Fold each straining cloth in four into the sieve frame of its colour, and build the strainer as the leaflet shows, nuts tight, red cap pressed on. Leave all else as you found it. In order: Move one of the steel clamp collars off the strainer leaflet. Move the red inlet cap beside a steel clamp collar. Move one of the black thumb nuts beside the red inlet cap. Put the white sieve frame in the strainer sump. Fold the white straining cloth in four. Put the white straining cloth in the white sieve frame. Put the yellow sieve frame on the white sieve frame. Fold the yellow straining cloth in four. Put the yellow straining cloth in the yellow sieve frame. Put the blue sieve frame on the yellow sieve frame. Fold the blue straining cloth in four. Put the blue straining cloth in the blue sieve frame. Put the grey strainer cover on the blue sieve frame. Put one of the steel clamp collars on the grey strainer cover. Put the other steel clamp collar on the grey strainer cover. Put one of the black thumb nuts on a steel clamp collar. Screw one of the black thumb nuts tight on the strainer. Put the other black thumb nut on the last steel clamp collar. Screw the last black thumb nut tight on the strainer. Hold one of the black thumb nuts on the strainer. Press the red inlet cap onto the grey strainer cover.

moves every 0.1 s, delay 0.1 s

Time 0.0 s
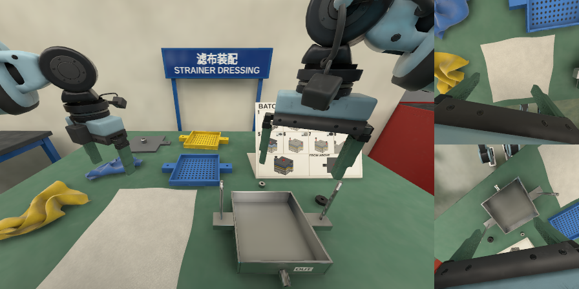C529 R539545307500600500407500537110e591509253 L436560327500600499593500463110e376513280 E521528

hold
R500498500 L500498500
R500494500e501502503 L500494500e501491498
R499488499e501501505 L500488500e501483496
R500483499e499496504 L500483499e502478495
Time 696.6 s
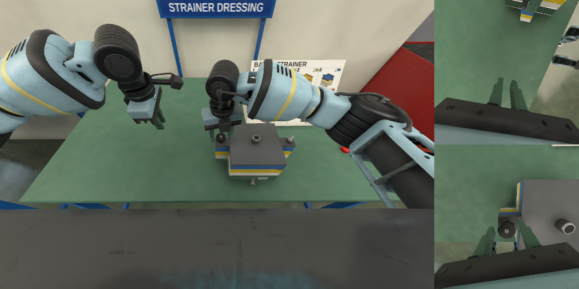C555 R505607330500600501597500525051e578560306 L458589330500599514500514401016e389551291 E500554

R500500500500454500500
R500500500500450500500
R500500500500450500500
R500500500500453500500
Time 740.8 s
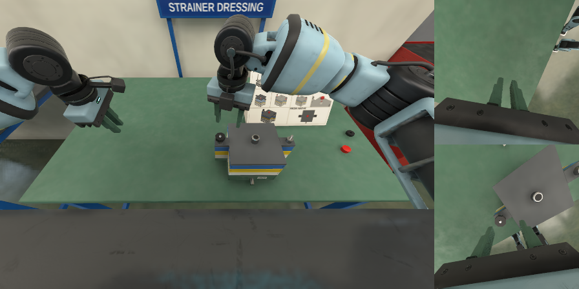C555 R511588331500600500594500466054e582546306 L426589326501599514500514401016e368551269 E500554

hold
hold
hold
hold
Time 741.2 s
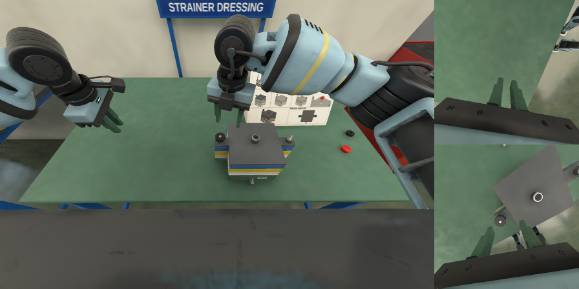C555 R511588331500600500594500466054e582546306 L426589326501599514500514401016e369551269 E500554

hold
hold
hold
hold
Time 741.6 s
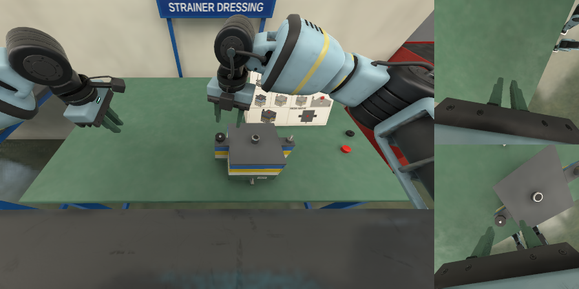C555 R511588331500600500594500466054e582546306 L426589326501599514500514401016e369551269 E500554

B500497500
B500492500
B501487500
B501482500
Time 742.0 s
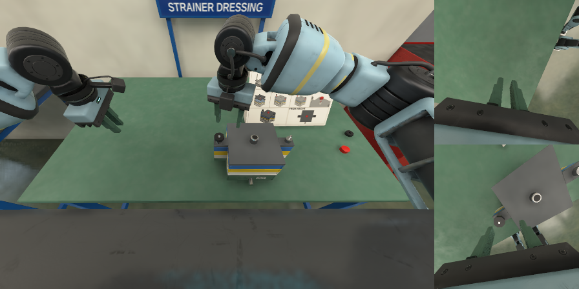C555 R511587331500600500594500466054e583546306 L426589326501599514500514401016e369551269 E500554

B502477500
R501500500 B502472500
B502469500
B501467500
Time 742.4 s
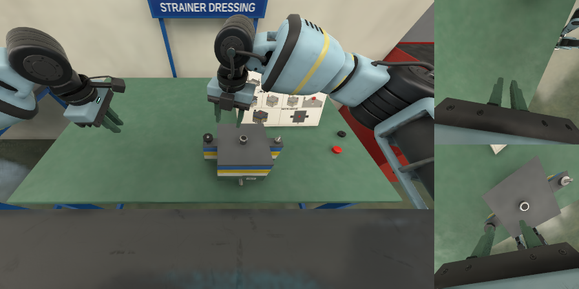C555 R511588331500600500594500466054e581546306 L426589326501599514500514401016e367551269 E500554

B502465500
B502464500
L500500500 B502464500
B502465499
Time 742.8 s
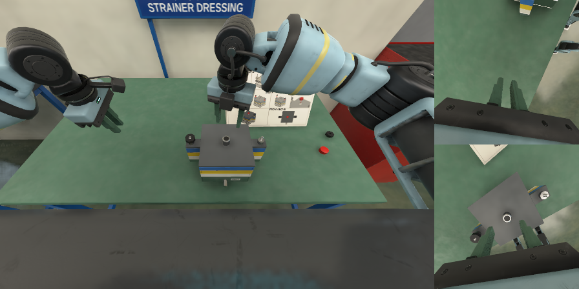C555 R511588331500600500594500466054e582546306 L426589326501599514500514401016e368551269 E500554

B502466499
B502468500
B502472500
B501476500
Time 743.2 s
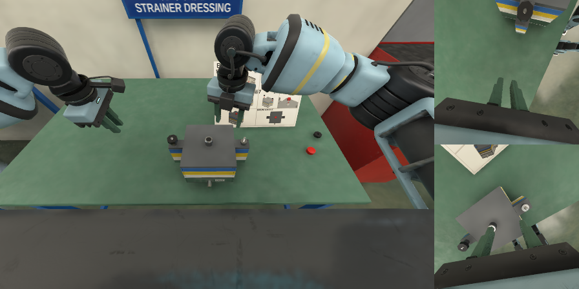C555 R511588331500600500594500466054e582546306 L426589326500599514500514401016e368551269 E500554

B501480500
B501485500
B501490500
hold
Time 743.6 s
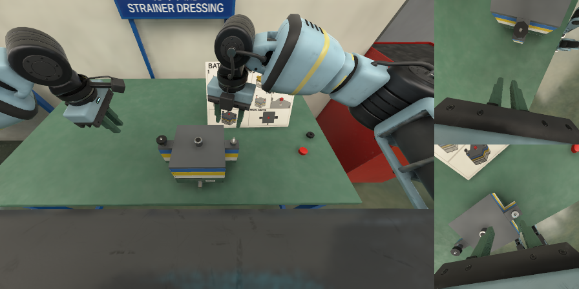C555 R511588331500600500594500466054e582546306 L426589326500599514500514401016e368551269 E500554

hold
hold
hold
hold
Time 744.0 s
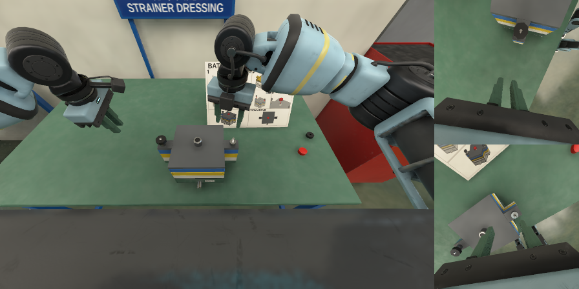C555 R511587331500600500594500466054e583546306 L426589326501599514500514401016e369551269 E500554

hold
hold
R506501502500499500500
R514501504
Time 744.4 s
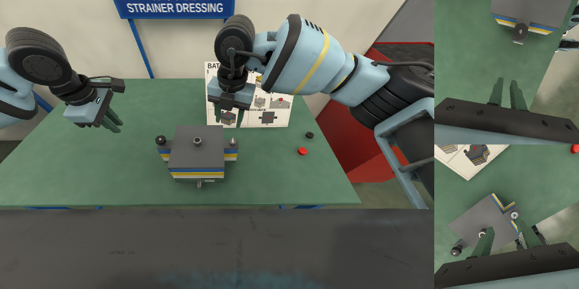C555 R511588331500600500594500466054e582546306 L426589326501599514500514401016e368551269 E500554

R523502506500498500500
R529503508500497500500
R536504510500496500500
R540504511500495500500
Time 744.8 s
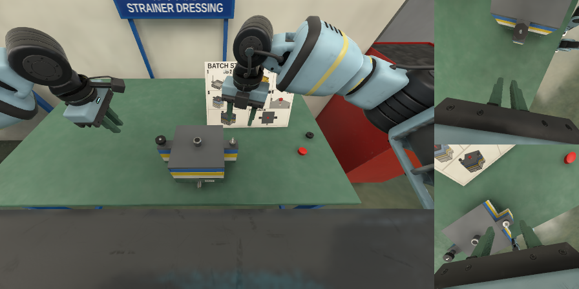C555 R522589334500600500595500469054e590547304 L426589326501599514500514401016e368551269 E500554

R542504511500495500500
R543504512500496500500
R543504512500496500500
R542504512500495500500
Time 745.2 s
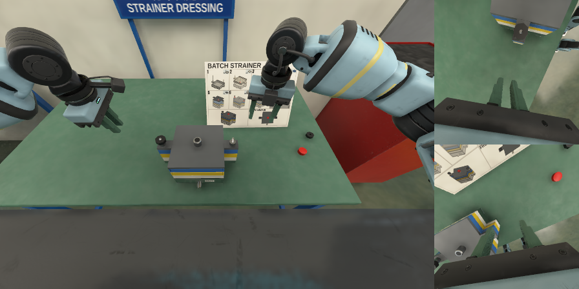C555 R543591339500600500597500477054e606549297 L426589326501599514500514401016e368551269 E500554

R542504512500495500500
R542504511500496500500
R542505511500496500500
R542506512500495500500
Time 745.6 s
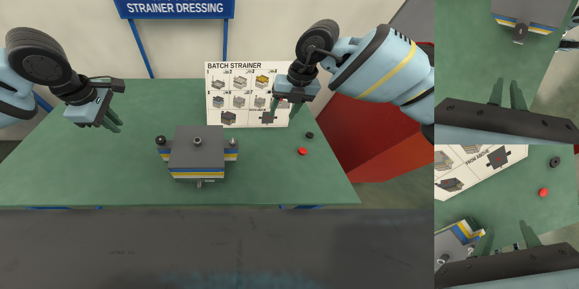C555 R561593344499600500599501484054e615550291 L426589326501599514500514401016e368551269 E500554

R541507513500495500500
R540509513500496499500
R539513513500497499500
R539516513500497500500
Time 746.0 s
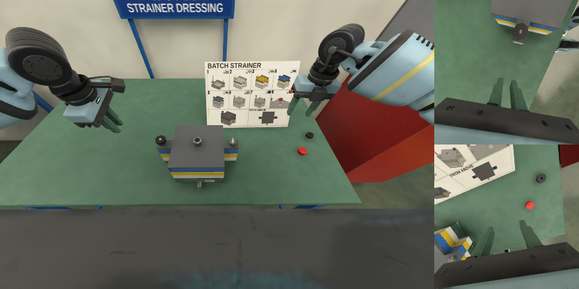C555 R579597350500600500600500490054e621551286 L426589326501599514500514401016e368551269 E500554

R538518514501496500500
R537519514501496500500
R536520514500497500500
R537520514500497499500
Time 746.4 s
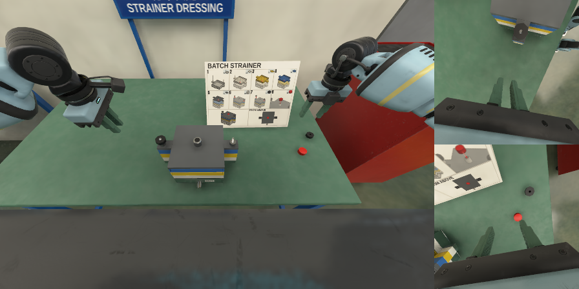C555 R595605356499600500600501496054e623554284 L426589326501599514500514401016e368551269 E500554

R536520514500497499500
R535521514501497500500
R531525513501497500500
R525530510
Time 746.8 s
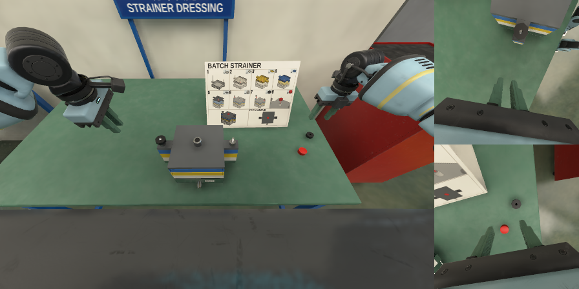C555 R611615362499600500600501501054e621557286 L426589326501599514500514401016e368551269 E500554

R518530507
R512526505
R508519503
R504512502
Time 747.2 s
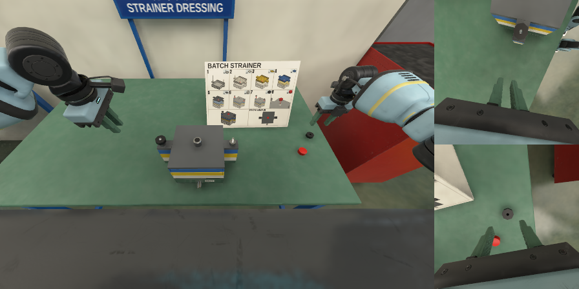C555 R616626364500600500600500501054e617561288 L426589326501599514500514401016e368551269 E500554

R502506500
hold
hold
hold
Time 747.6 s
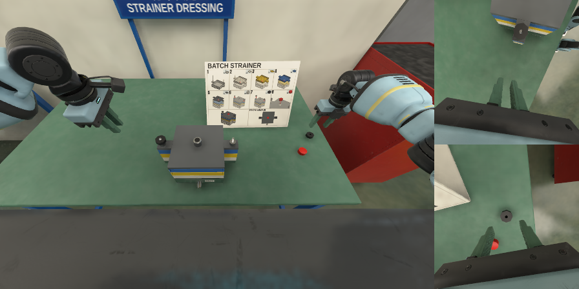C555 R617628364500600500600500501054e617562288 L426589326501599514500514401016e368551269 E500554

hold
hold
hold
hold
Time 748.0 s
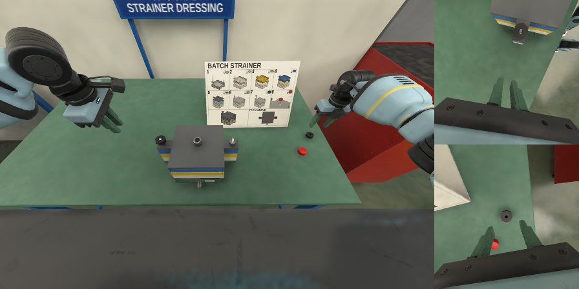C555 R617628364500600500600500501054e617562288 L426589326501599514500514401016e368551269 E500554

hold
hold
hold
hold
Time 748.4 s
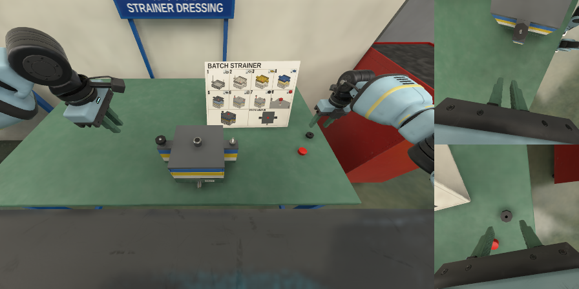C555 R617628364500600500600500501054e617562288 L426589326501599514500514401016e368551269 E500554

hold
hold
hold
hold
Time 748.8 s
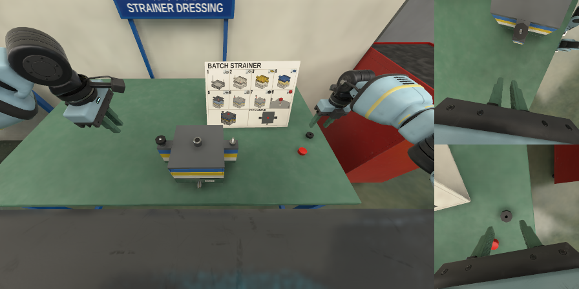C555 R617627364500600500600500501054e617562288 L426589326501599514500514401016e368551269 E500554

hold
hold
hold
hold
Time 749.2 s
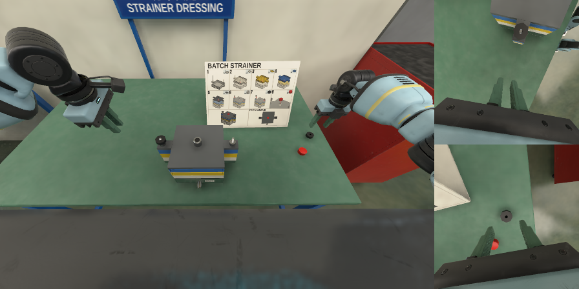C555 R617628364500600500600500501054e617562288 L426589326501599514500514401016e368551269 E500554

hold
hold
hold
R500501500500499500500
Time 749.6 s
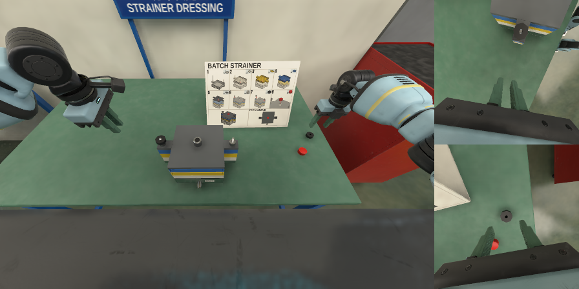C555 R617628364500600500600500501054e617562288 L426589326501599514500514401016e368551269 E500554

R500504501500498500500
R500509501500496500500
R500514500500493500500
R499519500500491500500
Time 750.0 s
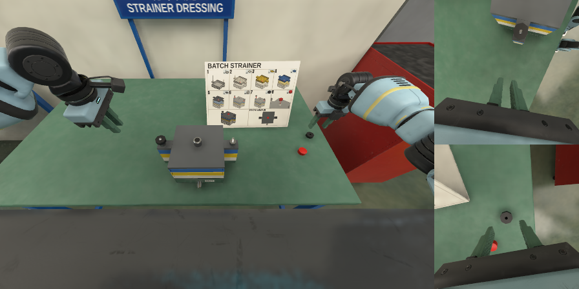C555 R617630364500600500600500505054e616563288 L426589326501599514500514401016e368551269 E500554

R499524500500492500500
R500525500500494500500
R500523500
R500519500
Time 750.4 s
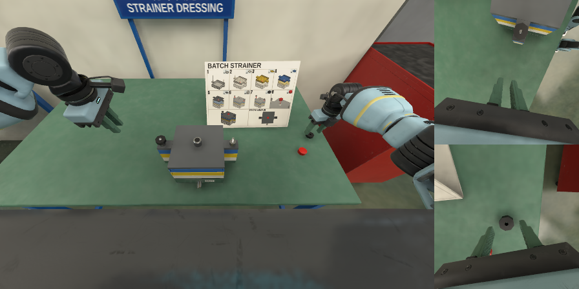C555 R617641364500600500599500516054e612568289 L426589326501599514500514401016e368551269 E500554

R500513500
R500508500
hold
R500502500
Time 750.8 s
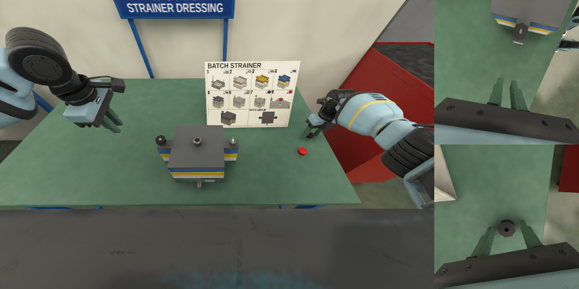C555 R617645364500600500599500516054e611570290 L426589326501599514500514401016e368551269 E500554

hold
R500500500
hold
hold
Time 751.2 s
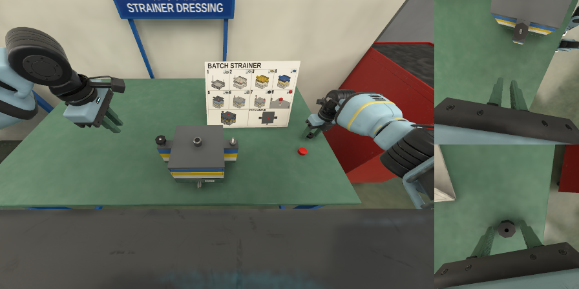C555 R617645364500600500599500516054e611570290 L426589326501599514500514401016e368551269 E500554

hold
R500500500500500500460
R500500500500500500460
R500500500500500500460
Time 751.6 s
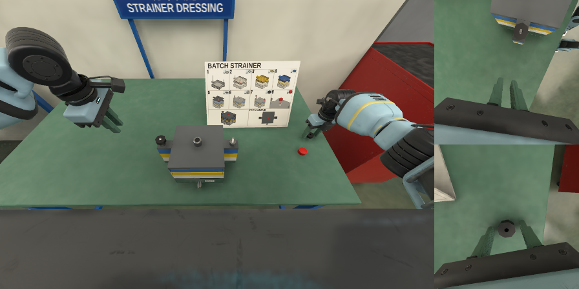C555 R617645364500600500599500516046e611570290 L426589326501599514500514401016e368551269 E500554

R500500500500500500461
hold
hold
hold
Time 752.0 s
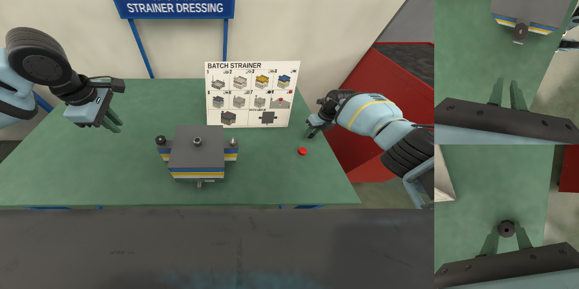C555 R617645364500600500599500516032e611570290 L426589326501599514500514401016e368551269 E500554

hold
hold
hold
hold
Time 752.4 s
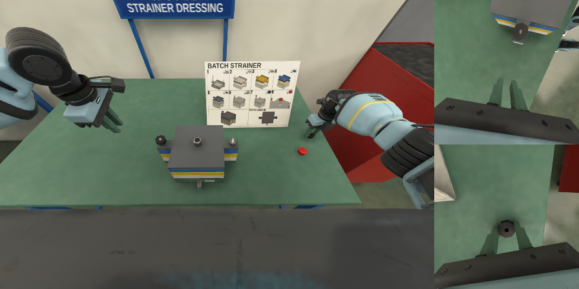C555 R617645364500600500599500516032e611570290 L426589326501599514500514401016e368551269 E500554

hold
hold
hold
hold
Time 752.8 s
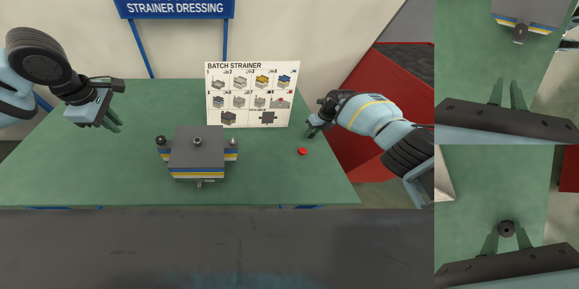C555 R617645364500600500599500516032e611570290 L426589326501599514500514401016e368551269 E500554

hold
hold
hold
hold
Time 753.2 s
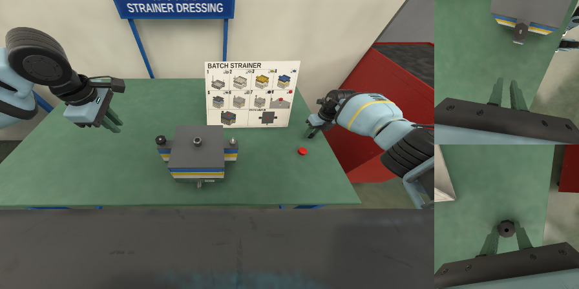C555 R617645364500600500599500516032e611570290 L426589326501599514500514401016e368551269 E500554

hold
hold
hold
hold
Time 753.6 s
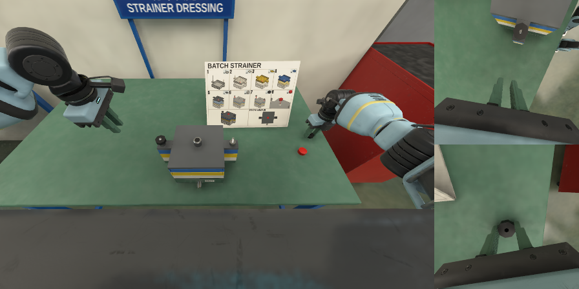C555 R617645364500600500599500516032e611570290 L426589326501599514500514401016e368551269 E500554

hold
hold
hold
hold
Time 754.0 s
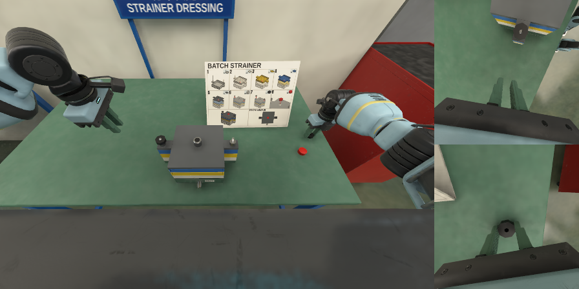C555 R617645364500600500599500516032e611570290 L426589326501599514500514401016e368551269 E500554

hold
hold
hold
hold
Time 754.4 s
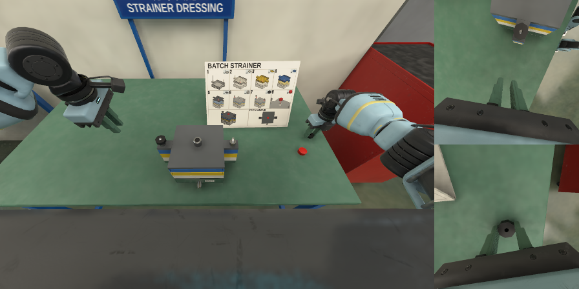C555 R617645364500600500599500516032e611570290 L426589326501599514500514401016e368551269 E500554

hold
hold
hold
hold
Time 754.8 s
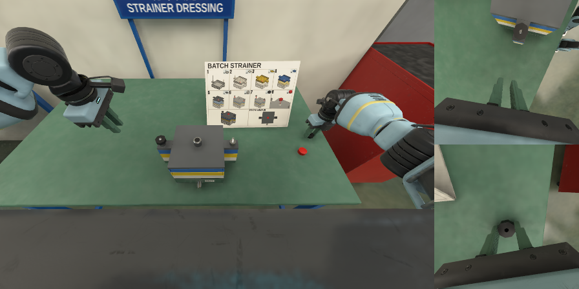C555 R617645364500600500599500516032e611570290 L426589326501599514500514401016e368551269 E500554

hold
hold
hold
hold
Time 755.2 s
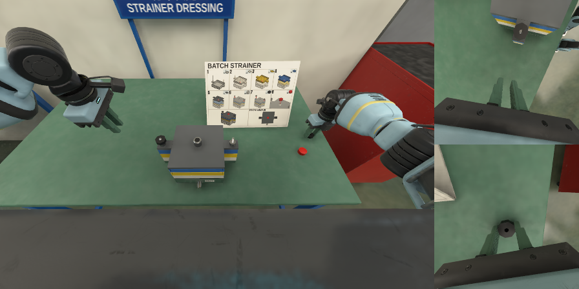C555 R617645364500600500599500516032e611570290 L426589326501599514500514401016e368551269 E500554

hold
hold
hold
hold
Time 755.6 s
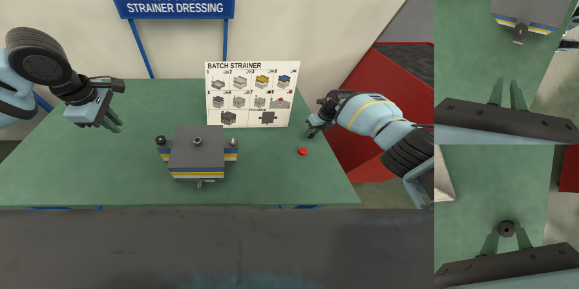C555 R617645364500600500599500516032e611570290 L426589326501599514500514401016e368551269 E500554

R500494500
R500486500
R500476499
R499469499
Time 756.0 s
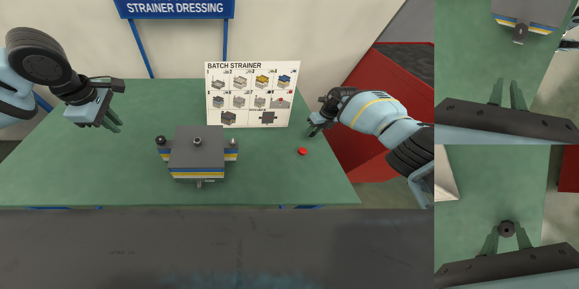C555 R617640364500600500599500516032e613567289 L426589326501599514500514401016e368551269 E500554

R499464498500499500500
R497461498499498500500e511479495
R493464497499495500500
R489468496500492500500
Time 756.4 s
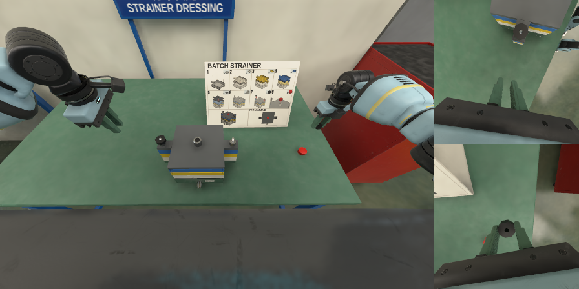C555 R615624363500600500598500520032e619559287 L426589326501599514500514401016e368551269 E500554

R484474494500488500500
R481478493500485500500
R478481493499483500500
R477482493499482500500
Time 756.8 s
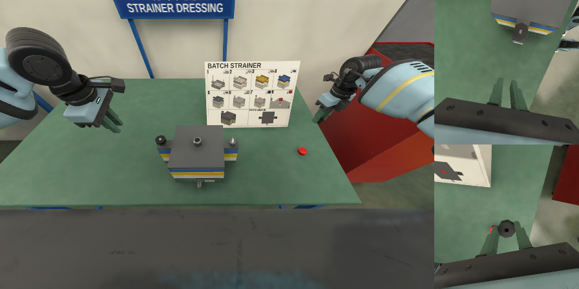C555 R608615361500600500593499537032e621556285 L426589326501599514500514401016e368551269 E500554

R477482493500482500500
R478481492500483500500
R477481492500483500500
R477481493500482500500
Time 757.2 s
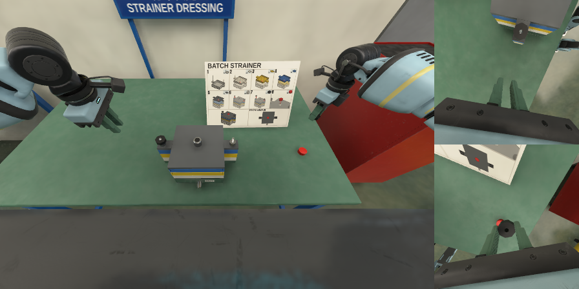C555 R597605357501600500578499563032e622553284 L426589326501599514500514401016e368551269 E500554

R477482493499482501500
R477482492499483501500
R477481493500483500500
R477482493500482500500
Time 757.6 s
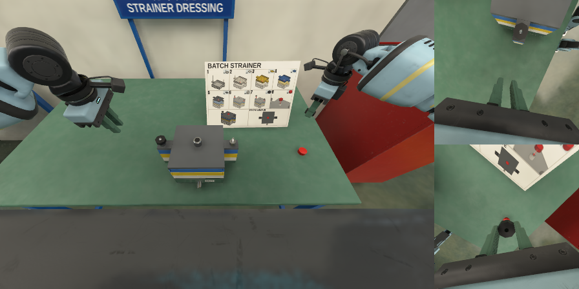C555 R587597354500600500558500581032e622550286 L426589326501599514500514401016e368551269 E500554

R477483492500482500500
R477483492500483500500
R477486492500483500500
R476490491499483500500
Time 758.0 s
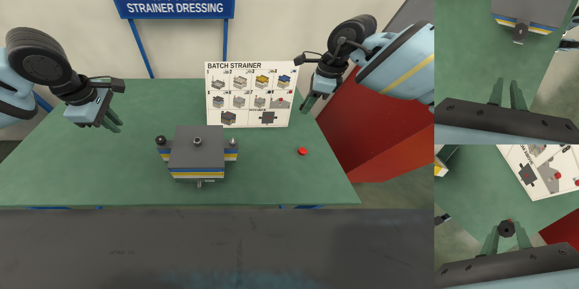C555 R577590351500600500534499594032e620547287 L426589326501599514500514401016e368551269 E500554

R476494491500482500500
R475496491500482500500
R474498490500483500500
R474499490500483500500e492496506
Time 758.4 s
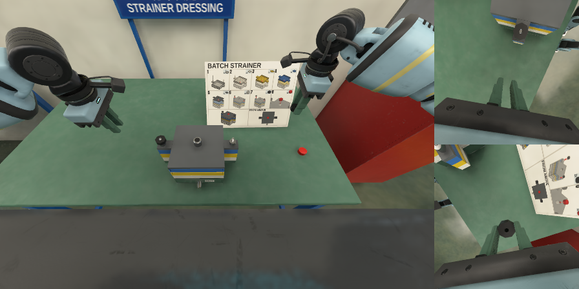C555 R566588347500600501508499600032e617547290 L426589326501599514500514401016e368551269 E500554

R475499490499482500500
R475498490499482500500
R475500490500483500500
R474499489500483501500
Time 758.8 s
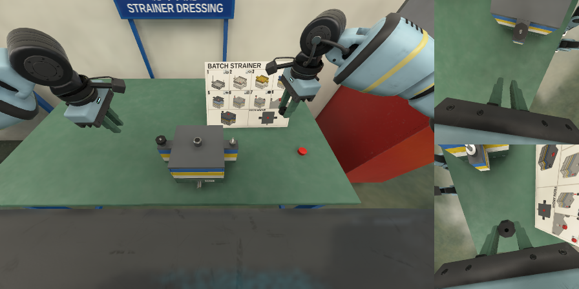C555 R555588342501600500481500598032e612546293 L426589326501599514500514401016e368551269 E500554

R475499490500483501500
R475499490500482500500
R475499490500482500500
R474498490500483500500
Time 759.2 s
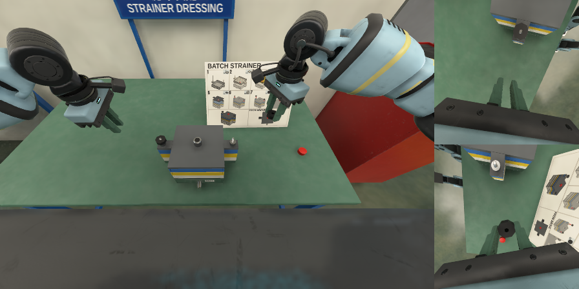C555 R544588338500600500456500590032e607546296 L426589326501599514500514401016e368551269 E500554

R474498490500483500500
R475499490500483500500
R475499490500482500500
R475499490500482500500
